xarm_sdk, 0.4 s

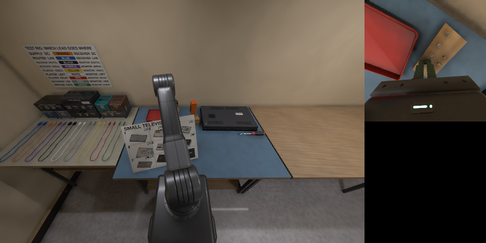R 750 94 29, 0 0 -100, 53 -85 0, 8. Base. Head 0 45. Camera -85 1 757, 71 0 -71, 0 -100 0
arm.set_servo_cartesian([749.9, 94.2, 28.8, -179.9, -0.2, 31.9])
arm.set_gripper_position(62)
base.move(0.0, 0.0, 0.0)
head.move(0.1, 45.0)

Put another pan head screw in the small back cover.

arm.set_servo_cartesian([749.6, 94.2, 57.2, -179.9, -0.2, 31.9])
arm.set_gripper_position(1)
base.move(0.0, -0.2, 0.0)
